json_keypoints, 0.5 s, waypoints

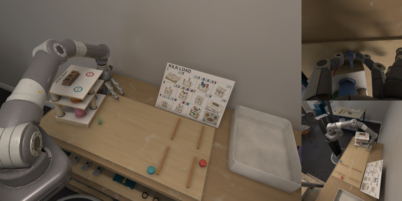R 648 386 860, -7 -7 -100, 24 -97 5, 22, tips 0 -24 176, 30 124 157, 0 21 178, -30 125 157. Base. Camera 56 -460 1711, 59 44 -67, 66 -75 8
{"arm": {"points": [656.1, 394.5, 979.9, 643.1, 406.3, 859.3, 653.2, 365.3, 861.6], "thumb": [0.0, -24.2, 176.3], "index": [30.3, 124.3, 157.0], "middle": [0.0, 21.3, 178.2], "ring": [-30.3, 124.7, 157.1]}, "base": [0.0, 0.0, 0.000]}

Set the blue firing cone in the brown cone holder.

{"arm": {"points": [655.5, 394.7, 1002.6, 645.3, 395.8, 882.6, 650.1, 376.4, 883.7], "thumb": [0.0, -7.6, 170.1], "index": [30.3, 112.8, 166.5], "middle": [0.0, -1.8, 169.7], "ring": [-30.3, 112.0, 166.8]}, "base": [-0.1, 0.0, 0.000]}
